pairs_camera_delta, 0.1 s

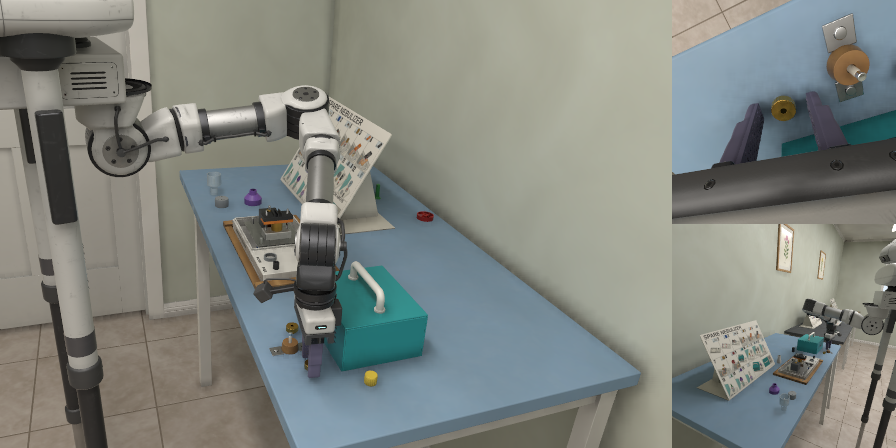R -43 236 1013, -6 91 41, -23 -42 88, 44. Base. Camera 1490, 7 -91 -41

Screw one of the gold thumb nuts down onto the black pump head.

position x=+0 y=+0 z=+0 grip=-40 | base forward=+0 left=+0 turn_left=+0.0
